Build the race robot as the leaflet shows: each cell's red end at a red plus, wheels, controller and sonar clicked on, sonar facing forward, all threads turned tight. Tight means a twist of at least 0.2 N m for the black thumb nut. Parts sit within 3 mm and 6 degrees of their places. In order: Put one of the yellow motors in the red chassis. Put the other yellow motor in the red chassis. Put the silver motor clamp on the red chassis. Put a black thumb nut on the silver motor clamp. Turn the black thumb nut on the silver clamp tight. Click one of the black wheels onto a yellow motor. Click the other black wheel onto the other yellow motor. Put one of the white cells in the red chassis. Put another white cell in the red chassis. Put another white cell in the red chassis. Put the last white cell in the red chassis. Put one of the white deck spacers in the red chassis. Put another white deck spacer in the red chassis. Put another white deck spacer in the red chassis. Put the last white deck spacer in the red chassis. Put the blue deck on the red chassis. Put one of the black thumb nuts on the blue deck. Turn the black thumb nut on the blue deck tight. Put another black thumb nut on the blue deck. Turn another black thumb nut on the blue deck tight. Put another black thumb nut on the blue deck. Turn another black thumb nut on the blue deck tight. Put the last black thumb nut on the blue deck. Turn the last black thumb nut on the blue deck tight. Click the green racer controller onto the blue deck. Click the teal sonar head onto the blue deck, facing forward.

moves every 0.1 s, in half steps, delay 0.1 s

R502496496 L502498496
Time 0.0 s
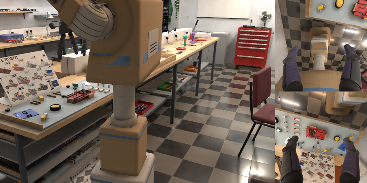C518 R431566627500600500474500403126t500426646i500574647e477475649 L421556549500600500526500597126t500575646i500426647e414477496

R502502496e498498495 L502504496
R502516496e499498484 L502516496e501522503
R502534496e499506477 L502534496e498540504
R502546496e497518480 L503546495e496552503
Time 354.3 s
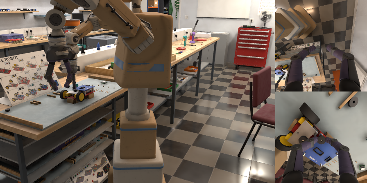C518 R400626648500600500477500597017t500484645i500517646e435525676 L430572480500600500443500418031t500524646i500477647e466490441

hold
hold
hold
R503496499500516500500
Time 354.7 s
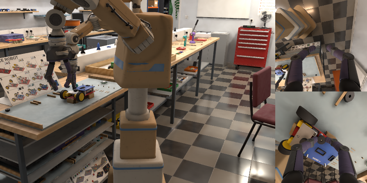C518 R400626648500600500488500599017t500484645i500517646e435526677 L430572480500600500443500418031t500524646i500477647e466490441

R503496499500532500500
R503496499500542500500
R503496499500542500500
R503496499500542500500
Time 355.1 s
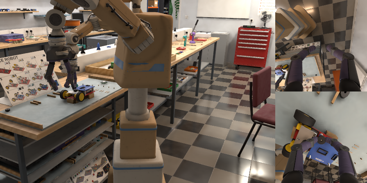C518 R400626648500600500505500600017t500484645i500517646e435527677 L430572480500600500443500418031t500524646i500477647e466490441

R503496499500538500500
R503496499500528500500
hold
hold
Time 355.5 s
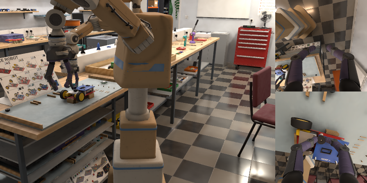C518 R400626648500600500528500596017t500484645i500517646e435528677 L430572480500600500443500418031t500524646i500477647e466490441

hold
Rt500518492i500473488
Rt500499500i500499500
Rt500498500i500502500
Rt500496500i500504500
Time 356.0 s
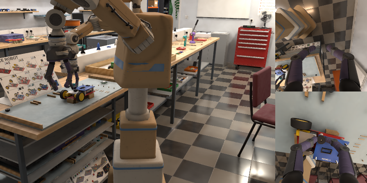C518 R400626648500600500529500596020t500482646i500518647e435528677 L430572480500600500443500418031t500524646i500477647e466490441

Rt500497500i500503500
hold
hold
hold
R503488499
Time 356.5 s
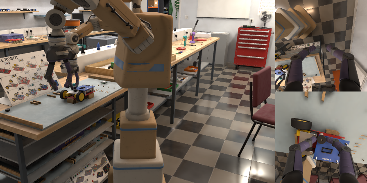C518 R400626648500600500530500595027t500478646i500522647e435528677 L430572480500600500443500418031t500524646i500477647e466490441

R503472499
R502456501t500499500i500501500
R502448501e504468502
R504458500t500498500i500501500
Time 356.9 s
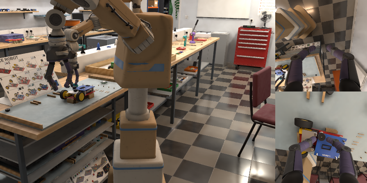C518 R400620648500600500530500595028t500478646i500522647e436525678 L430572480500600500443500418031t500524646i500477647e466490441

Ri500501500
hold
hold
hold
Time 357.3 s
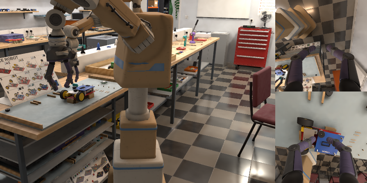C518 R400617648500600500530500595030t500476646i500523647e437522678 L430572480500600500443500418031t500524646i500477647e466490441

B496496505
B490490514
B483482526
B477474537
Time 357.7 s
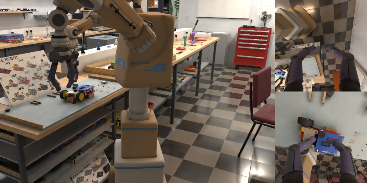C518 R400617648500600500528500596030t500476646i500523647e437522679 L434572480500600500445500417031t500524646i500477647e470490442

B471468546
R502498505 B466463553
B462457561
B460454564
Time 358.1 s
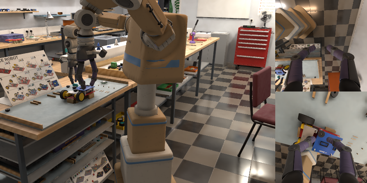C518 R400617648500600500515500599030t500476646i500523647e433522684 L457572487500600500456500410031t500524646i500477647e495490452

B459453566
B460455564
B461456562
B463458559
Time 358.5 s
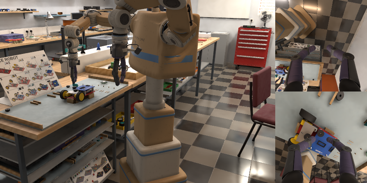C518 R401617648500600500496500600030t500476646i500523647e426522689 L486572500500600500474500403031t500524646i500477647e529490472

B468464551
B472470543
B478476534
B485484523
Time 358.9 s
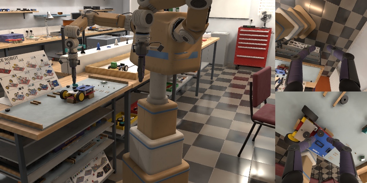C518 R401617649500600500482500598030t500476646i500523647e420522692 L506572514500600500487500401031t500524646i500477647e554490494

B493492511
hold
hold
hold
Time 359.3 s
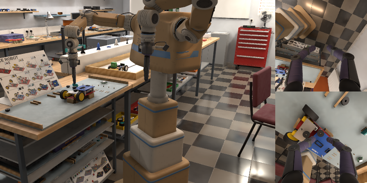C518 R401617649500600500479500598030t500476646i500523647e418522693 L510572517500600500490500400031t500524646i500477647e561490501

hold
R493500526500502500500t500498500i500502500
R480506548500504500500
R465514572500506500500
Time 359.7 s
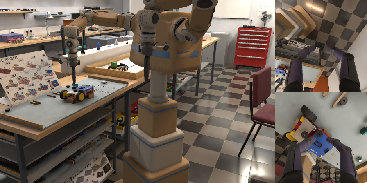C518 R400617652500600500480500598032t500475646i500524647e419522694 L510572517500600500490500400031t500524646i500477647e561490501

R456516590500506500500
R452518601499508502500
R451518603499508502500
R451518603502508501500
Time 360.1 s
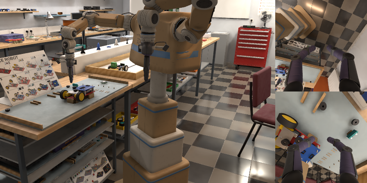C518 R390621669500600499485501599034t500474646i500525647e421524704 L510572517500600500490500400031t500524646i500477647e561490500

R450516600502508501500
R454516598501508503500
R458516591501508503500
R466510575501506503500
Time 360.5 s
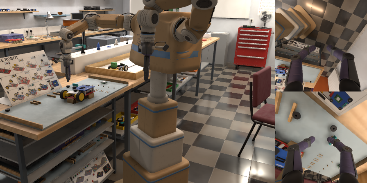C518 R380625690500600499491501600034t500474646i500525647e423527709 L510572517500600500490500400031t500524646i500477647e561490500

R477506553501504503500
R488502528
R498498508500502500500
hold
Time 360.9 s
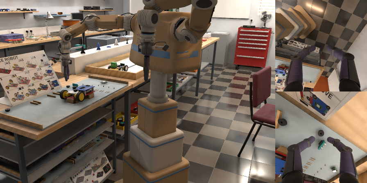C518 R375627700500600500493500600034t500474646i500525647e423530709 L510572517500600500490500400031t500524646i500477647e561490500

hold
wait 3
R504496497
hold
R504496497
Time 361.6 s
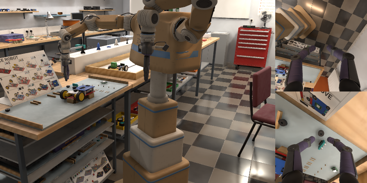C518 R375627699500600499494501600034t500474646i500525647e423530709 L510572517500600500490500400031t500524646i500477647e561490500

hold
hold
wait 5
R506520501502500501500
R509542500
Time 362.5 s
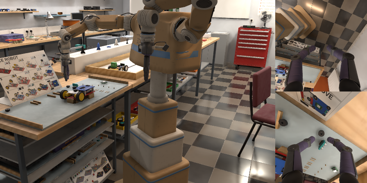C518 R375627699500600499494501600034t500474646i500525647e423530709 L510572517500600500490500400031t500524646i500477647e561490500

R509550500
R506544501
R504536500
R504528500
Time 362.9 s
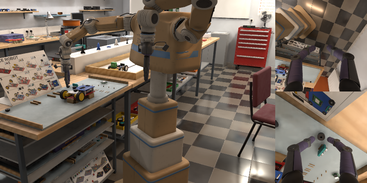C518 R376638699500600500494500600034t500474646i500525647e422535706 L510572517500600500490500400031t500524646i500477647e561490500

R503514499
hold
hold
Rt500505500i500495500
hold
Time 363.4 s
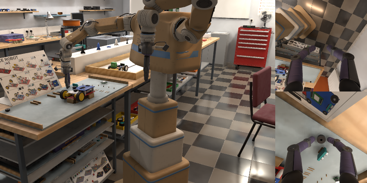C518 R376641699500600500494500600034t500474646i500525647e422538705 L510572517500600500490500400031t500524646i500477647e561490500

Rt500505500i500495500
Rt500505500i500495500
Rt500505500i500495500
Rt500501500i500499500
Rt500504498i500491497
